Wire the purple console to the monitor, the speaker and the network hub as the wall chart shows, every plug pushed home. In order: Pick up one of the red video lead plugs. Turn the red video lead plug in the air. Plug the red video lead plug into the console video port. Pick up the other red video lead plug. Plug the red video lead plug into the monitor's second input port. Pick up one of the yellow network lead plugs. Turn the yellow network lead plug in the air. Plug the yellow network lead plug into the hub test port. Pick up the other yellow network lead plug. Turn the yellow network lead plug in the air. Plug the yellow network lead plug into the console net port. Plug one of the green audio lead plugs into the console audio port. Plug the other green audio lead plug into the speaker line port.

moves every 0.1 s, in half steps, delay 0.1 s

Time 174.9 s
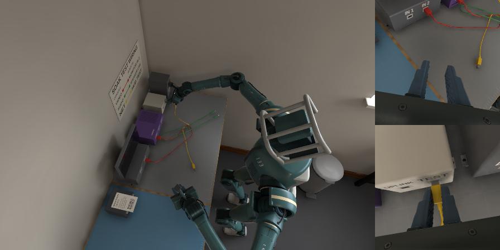C556 R477806498444582512521500598014e581743490 L498773340466569563588500547026e559728243

R490500500
R482500502
R478500503
R474500504500500502500
hold
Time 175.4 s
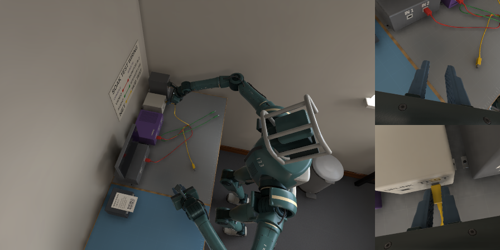C556 R476806499445582511520500598014e579743489 L498773340466569564588500547026e559728243

hold
R488500503
R492500502
R496500501
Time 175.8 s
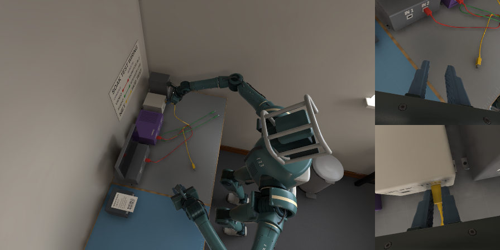C556 R476806499445583511520500598014e579743488 L498773340466569564588500547026e559728243

R500500498
hold
hold
hold
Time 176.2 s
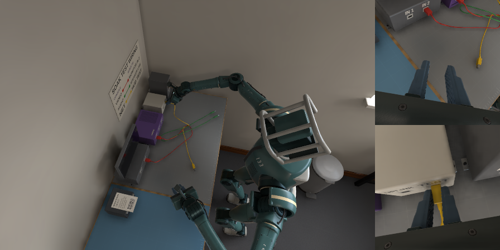C556 R476806499444582512521500598014e579743489 L498773340466569563588500547026e559728243

R500498498500498500513
hold
R500500500500500500500
hold
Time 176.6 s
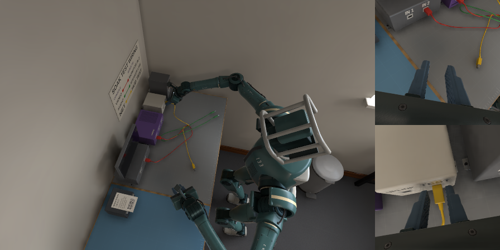C556 R476806498444582511520500598027e579743489 L498773340466569563588500547026e559728243

R502498501 L498502500498504500500
R506492499 L494504501498512499500
R513484495500498500500 L490510500496526499497
R520476489500496500500 L486516503493540498500
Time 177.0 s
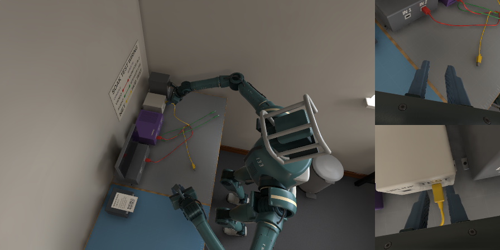C556 R477805498444582511520500598027e580743489 L497773340471570565591500541026e558728244

R527470477500488500497 L481522505491554498500
R532470455500476500497 L479524505492564500500
R533472432500462500500 L479524505500568502500
R536480409500448500500 L481522505511564502500
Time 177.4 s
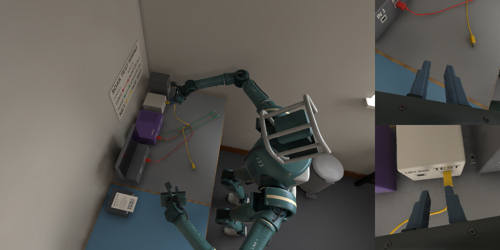C556 R483799491443582504507500600024e587740493 L493778341500574567600500501023e548728250

R536486395500438500500 L480520503524556496500e448528548
R538494386498434499500 L484516500537548491500
R538498386498432499500 L485514497548538484500
R540502383500432498500 L486512495554532479500
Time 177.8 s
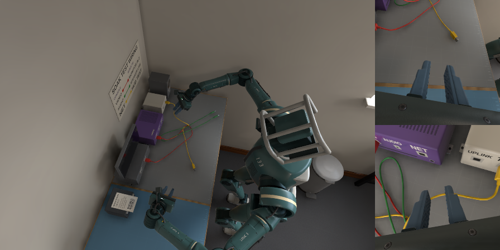C556 R491796469447582479463500593024e593740496 L489782341532558575592499462023e536735261

R540502383500432500500 L486510495555528474500
R540502385498434500500e477504491 L487510497549524474500
R541500387498434499500 L491508498538520477500
R541498387500432498500 L496506499527514483500
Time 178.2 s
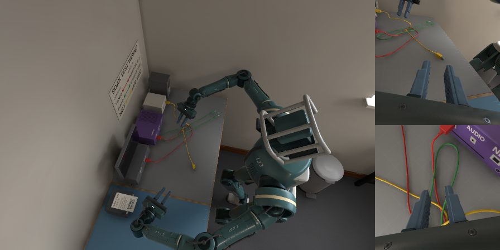C556 R499796444463582456423499564024e591741495 L486784340555518582583500444023e527750276

R541500387500432500500 L498504499514508490500
R543502387498432500500
R541502389498434499500
R542510393500436498500 L500500500500500500500
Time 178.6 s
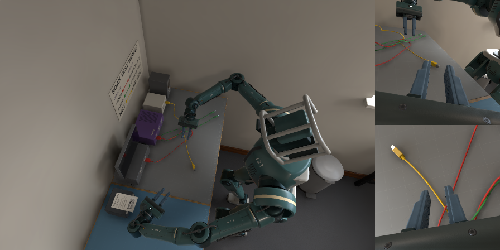C556 R508796420489582444402500518024e580744490 L486784340560507580580500440023e524758287

R538518400500440500500e439510453
R531526416500448500500 L500500500
R524526437500460500500
R516522457498474500500
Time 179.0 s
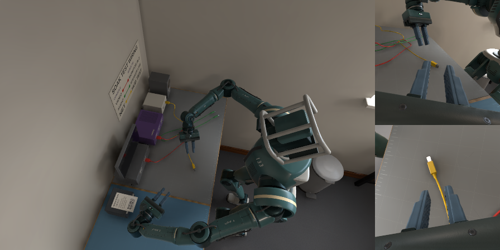C556 R516801400513582445403500476024e567746479 L486784340560507580580500440023e524757287

R509514477498486500500
R504506491
hold
R500500500
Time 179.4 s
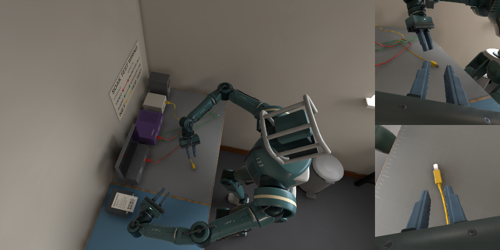C556 R518803395518582445405500468024e563749475 L486784340560507580580500440023e524757287

hold
R501506496
R504516485
R508528473
R511542462
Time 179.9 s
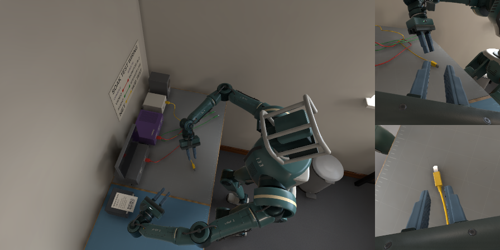C556 R518805393518582445405500468024e563750475 L486784340560507580580500440023e524757287

R511546462
R508536473
R505522486500502500500
R502512493
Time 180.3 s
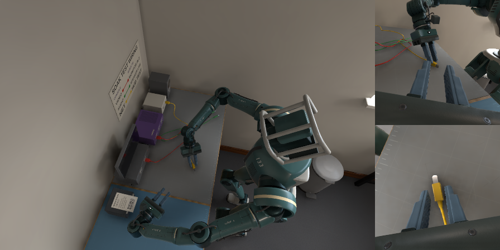C556 R520814387518582445405500468024e560754471 L486784340560507580580500440023e524757287

hold
hold
R500500500500500500476
hold
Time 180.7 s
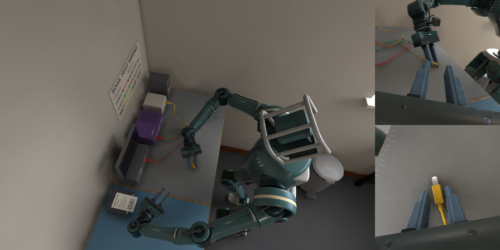C556 R520815386518582445405500468023e560755470 L486784340560507580580500440023e524757287

hold
hold
hold
hold
R500492500 L501500512
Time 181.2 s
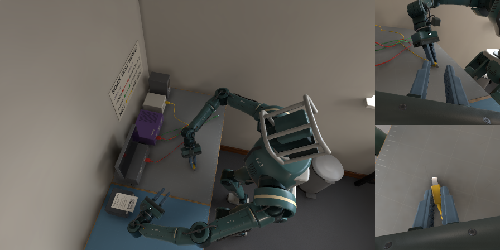C556 R520815386518582445405500468012e560755470 L486784340560507580580500440023e524757287

R502482501 L505500528
R503466505500504500500 L512498551
R502452510500508500500 L517498570e500492498
R498440527500520500500 L522500589e498492507
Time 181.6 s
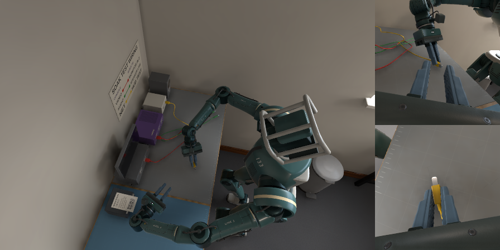C556 R521809387517582445404500470012e561753472 L488784348560507580580500440023e524757287

R495434547498534499500 L523502603e493498520
R488440571496548499500e563462565 L524500609e491502531
R484448586494560499500e580464569 L525500613e491502539
R480458597494568499500 L527500611500498498500
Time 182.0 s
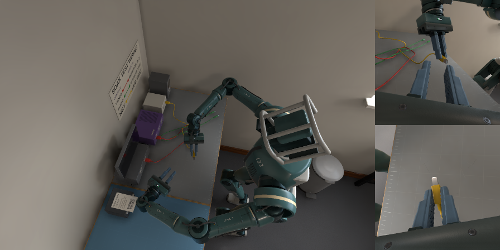C556 R519796398500581441400499499012e570745482 L493784370560507580580501440023e523757291

R481464599496570499500 L527500611
R481466591496564501500 L524500609
R484470578497554503500 L526500607
R489478556499540502500 L526502599
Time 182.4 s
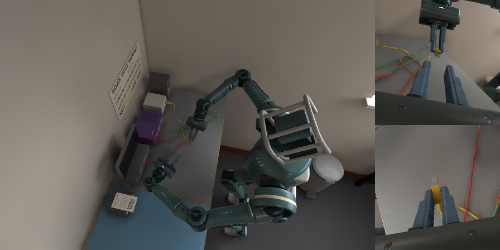C556 R515788418471578445411500546012e589740494 L499784394560507580580500440023e521758302

R494486536498524500500 L526502588e496500561
R496494517500512500500 L523502569
L520502551
L515502529
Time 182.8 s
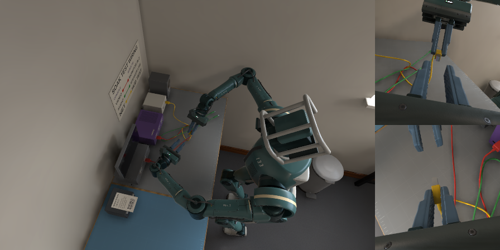C556 R514786425462578450420500560012e596739497 L504785411560507580580500440023e521759314

L510500516
hold
hold
hold
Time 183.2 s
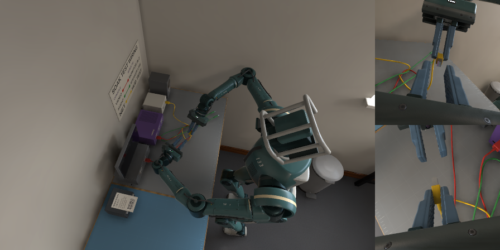C556 R514786425462578450420500560012e596739497 L506785415560507580580500440023e521759316

L505504505
L513508511
L521510520
L524510523
L522510523
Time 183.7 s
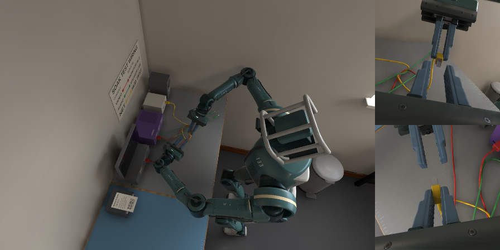C556 R514786425462578450420500560012e596739497 L509786417560507580580500440023e521760317

L517506521
L512504516
L509502510
hold
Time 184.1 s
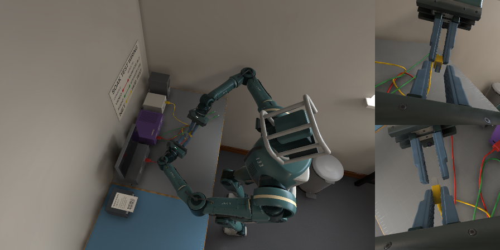C556 R514786425462578450420500560012e596739497 L513788421560507580580500440023e522762319

hold
L500500500500500500477
hold
hold
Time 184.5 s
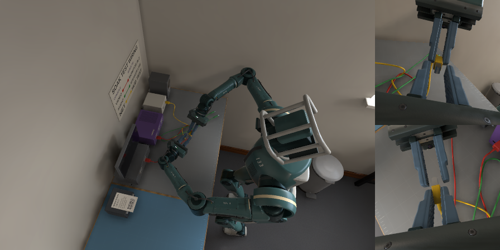C556 R514786425462578450420500560012e596739497 L513788422560507580580500440021e522762319

hold
hold
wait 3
R500500500500500500516
hold
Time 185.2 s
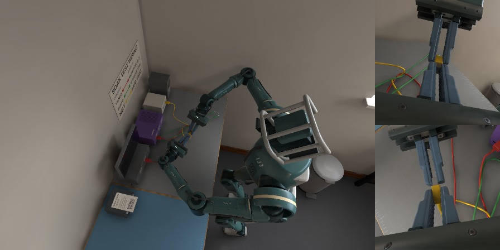C556 R514786425462578450420500560012e596739497 L513788422560507580580500440007e522762319

hold
hold
R502498501
R506498507
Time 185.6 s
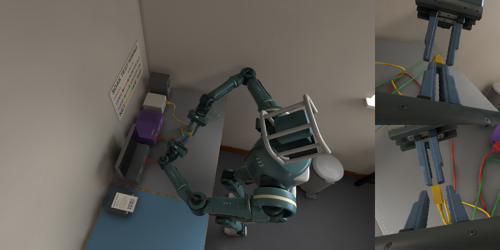C556 R514786425462578450420500560028e596739497 L513788422560507580580500440007e522762319

R510496516 L500500500494500491500
R518496522 L500500500482498476500
R521494528 L500498500466496455500
R522494530 L500500500451496432500
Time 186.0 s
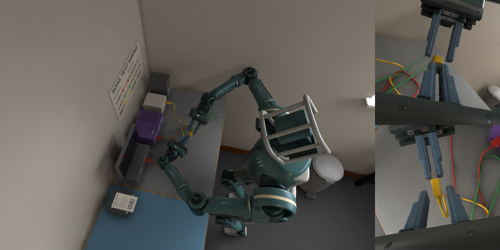C556 R516785428462578450420500560028e600739498 L513788422560507580580490441007e522761319

R521494526 L500500500443494419500e494476510
R515496519 L500500502439494416500
R509498510 L500500500438494414500
L500500500438494412500
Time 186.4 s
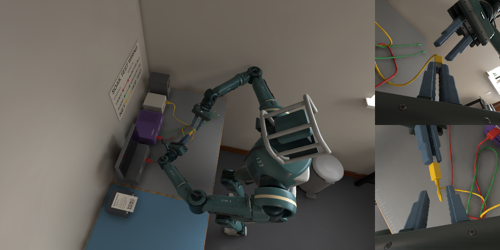C556 R520784434462578450420499560028e606739499 L513788422560507580559429462007e521757321

L500498500445494425500
L500498500457496440500
L500500500473496463500
L500500500488498484500
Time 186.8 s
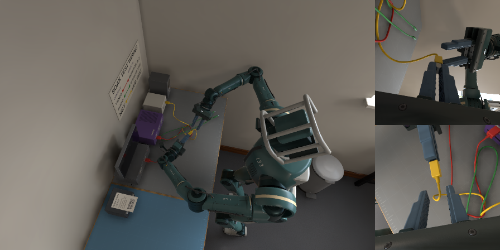C556 R521784434462578450420500560028e607739499 L513788422560507580511401500007e520754322

L500500500497500497500
hold
hold
hold
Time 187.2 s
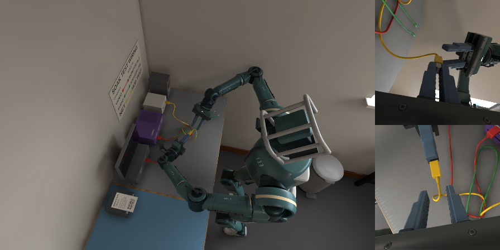C556 R521784434462578450420500560028e607739499 L513788422560507580504400506007e520753322

R494500493
R487502487
R478504477
R474504469
R474508469
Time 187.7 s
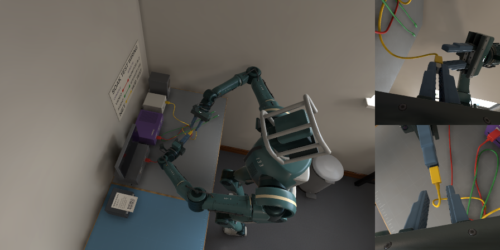C556 R518784431462578450420500560028e603739499 L513788422560507580504400506007e520753322

R479510474e469496489
R488510482500498500500e478494493 Le499494502
R492504492
R498502499
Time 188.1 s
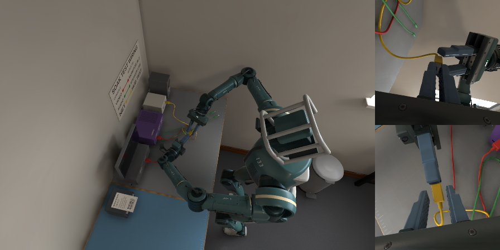C556 R514786426463578449419500559028e596738497 L513788422560507580504400506007e520753322

hold
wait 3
R500498500
hold
R500498500500500500472
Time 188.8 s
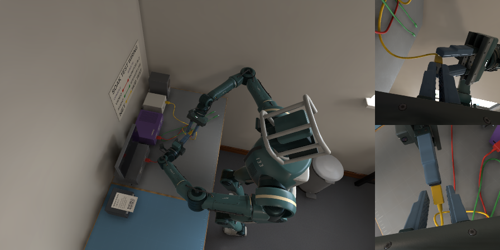C556 R513786425463578449419500559028e595738496 L513788422560507580504400506007e520753322

hold
hold
hold
hold
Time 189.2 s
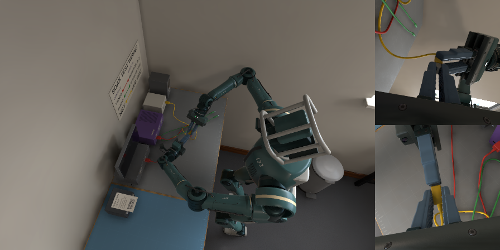C556 R513786425463578449419500559014e595738496 L513788422560507580504400505007e520753322

hold
hold
hold
L500500500500500500519
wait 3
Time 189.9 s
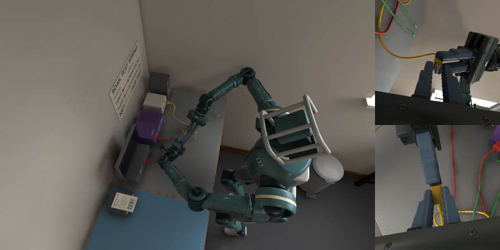C556 R513786425463578449419500559014e595738496 L513788422560507580504400505020e520753322

hold
hold
L497500497
L493500489
R497500505500504500500 L484498475
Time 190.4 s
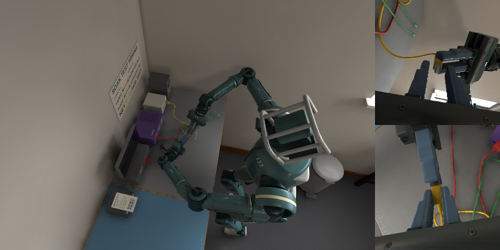C556 R514786425463578449419500559014e595738496 L513788421560507580504400505026e520753322

R492504510500510500500 L474496459497498503500
R482510521500522500500 L467492442490496509500
R473518531501536498500 L470490425481494517500
R463522542503548497500e498502499 L475486413476492526500e496416417
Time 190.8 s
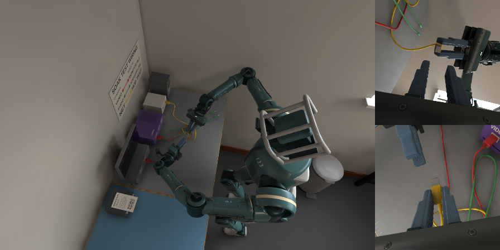C556 R511788429457578454427500568014e596738497 L507787411558514581509401511026e519750315

R453524551503558497500e486498495 L481482406468490537500
R448526558501564498500e477500491 L485480403463488544500
R449526560501566498500e470500489 L486480400465490550500e536394409
R449528560501566498500 L488482398470492555500e546414409
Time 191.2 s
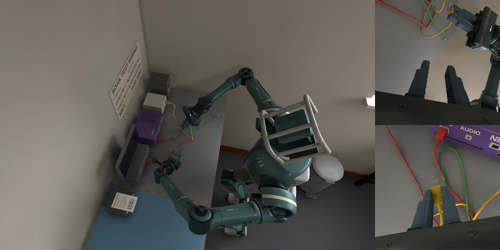C556 R501793440444580477462500593014e593738496 L503783391542547578534413535026e520728296

R451530559501566496500 L488480400475494558500e554430409
R452536555501560496500 L490480400478496561500e562448407
R452538547501548498500 L490480400480498562500e566468408
R460532532501534498500 L491482412485500555500e564486415
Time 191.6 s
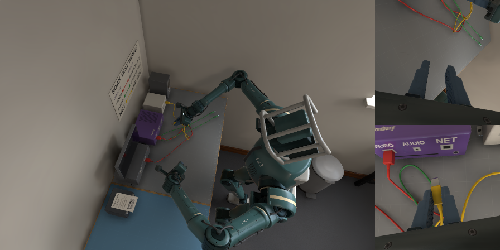C556 R490800452442581504507500600014e584740492 L500779369511572568565443550026e532713276

R474522519501518498500 L492486432490502544500e550500434
R482516509500508500500 L495490446492502537500e543510446
R483514506500504500500 L496490450494504534500e541518449
R485512506500502500500 L495490444494506536500e547534441
